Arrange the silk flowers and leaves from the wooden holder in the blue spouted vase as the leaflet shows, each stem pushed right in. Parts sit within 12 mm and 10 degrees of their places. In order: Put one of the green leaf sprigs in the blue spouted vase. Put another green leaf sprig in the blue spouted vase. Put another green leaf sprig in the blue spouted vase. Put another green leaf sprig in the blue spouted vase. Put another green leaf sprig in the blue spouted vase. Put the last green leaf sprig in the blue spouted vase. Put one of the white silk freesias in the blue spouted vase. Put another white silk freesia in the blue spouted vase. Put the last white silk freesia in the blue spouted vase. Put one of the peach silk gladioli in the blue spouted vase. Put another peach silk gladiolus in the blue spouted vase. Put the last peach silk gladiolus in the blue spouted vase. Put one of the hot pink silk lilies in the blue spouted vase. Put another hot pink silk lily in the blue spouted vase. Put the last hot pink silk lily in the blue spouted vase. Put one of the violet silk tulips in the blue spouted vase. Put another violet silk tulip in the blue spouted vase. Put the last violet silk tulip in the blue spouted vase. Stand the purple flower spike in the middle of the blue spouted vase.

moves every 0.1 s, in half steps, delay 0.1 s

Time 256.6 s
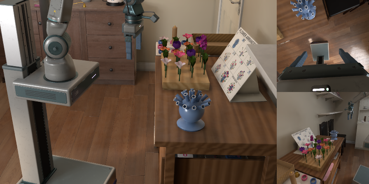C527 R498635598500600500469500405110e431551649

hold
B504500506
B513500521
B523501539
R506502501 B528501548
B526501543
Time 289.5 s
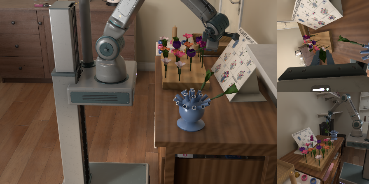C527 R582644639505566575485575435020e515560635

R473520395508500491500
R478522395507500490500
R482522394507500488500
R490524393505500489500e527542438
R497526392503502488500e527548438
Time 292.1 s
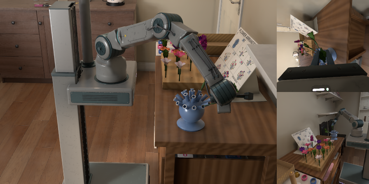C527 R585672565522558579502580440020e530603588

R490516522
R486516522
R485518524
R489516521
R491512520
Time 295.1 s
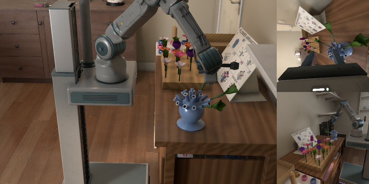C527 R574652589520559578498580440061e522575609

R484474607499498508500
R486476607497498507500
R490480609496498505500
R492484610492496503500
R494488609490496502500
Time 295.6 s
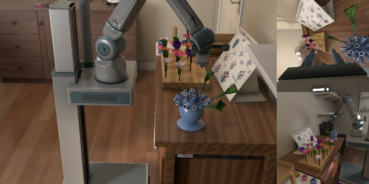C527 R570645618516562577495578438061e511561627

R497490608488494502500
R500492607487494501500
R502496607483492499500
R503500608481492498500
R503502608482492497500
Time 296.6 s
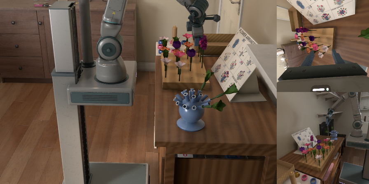C527 R571645675508582557506557418061e492551649

R502514606481490494500
R501516605482490492500
R500518607483490493500
R498520606483490493500
R496520605484488491500
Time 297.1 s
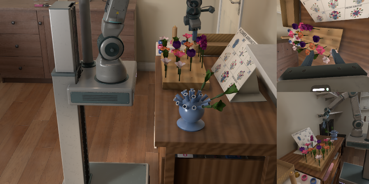C527 R572649703508590543517542411061e495552656

R493520606484488491500
R492522605482488492500
R490524604482488492500e524520565
R488524604483488493500e521522572
R486522603483486493500
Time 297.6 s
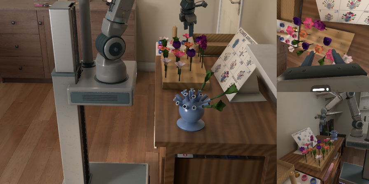C527 R570655731511595529530525408061e502556669

R486524603483486493500
R484526602483488493500
R482526603485490494500
R482528603486490496500
R482532601488492497500
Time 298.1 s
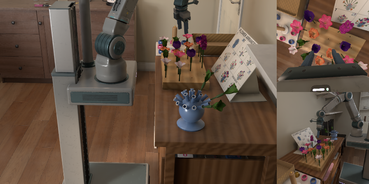C527 R566661759514598516541509409061e507565690

R482534601491492496500
R480536598493494497500
R482538588
R489540565498498499500
R494534539
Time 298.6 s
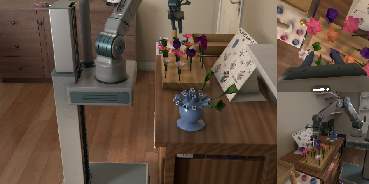C527 R562670785515599508546500411061e509581711

R497520518
hold
hold
hold
hold
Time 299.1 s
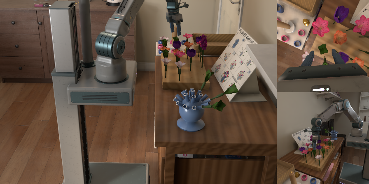C527 R561675790515598508547500412061e510586715

hold
hold
R501498498
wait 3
R504520500
R508542501
R508554501
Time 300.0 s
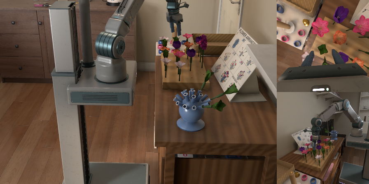C527 R561676790516598508547500412061e510586715

R506552502
R503544499
R503536499
R502520501
hold
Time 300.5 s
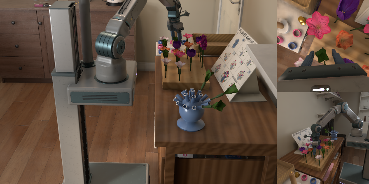C527 R563689790515599508547500412061e512592718

hold
R500498500500500500460
R500498500500500500460
R500500500500500500460
R501500498500500500490
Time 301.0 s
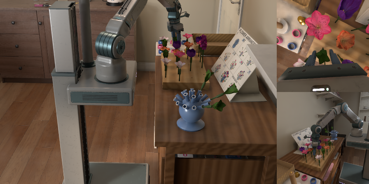C527 R563690790515598508547500412042e513593719

R501500498500500500490
R500500500500500500490
R498500499500500500490
R498500499500500500490
R500500500500500500490
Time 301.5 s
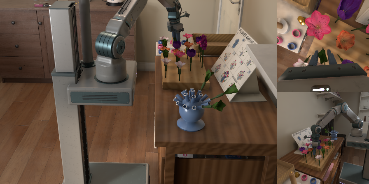C527 R563690790515598508547500412029e513593719

R500500500500500500490
R500500500500500500490
R501500498500500500490
R501500498500500500490
R500500500500500500490
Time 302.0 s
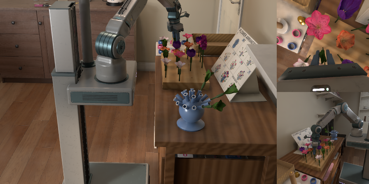C527 R563690790515598508547500412021e513593719

R500496500500500500490
R500474500
R500450500
R499432497
R500424496502502501500
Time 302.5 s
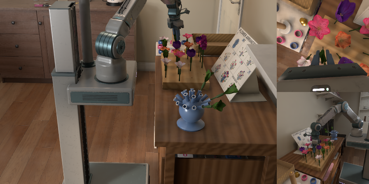C527 R563683790516598508547500412020e512590717

R504410491504504500500
R509398480508508501500
R511396464513512501500
R517404446517516501500
R520418433523520501500
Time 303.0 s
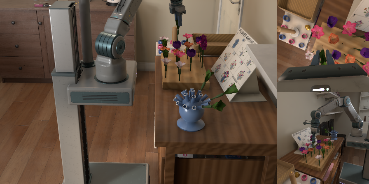C527 R565658785516598514541507409020e509578708

R526430420529526504500
R528444410533532505500
R526454404533534510500
R523464401533536514500
R524470399534538517500
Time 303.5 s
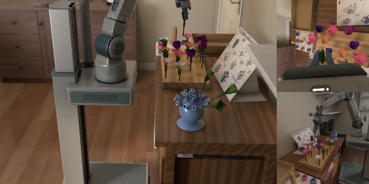C527 R571642762518591536514534407020e504561684

R521476396535538520500
R517480394534538521500
R515482393535536524500
R515484395535536524500
R512484392535534526500
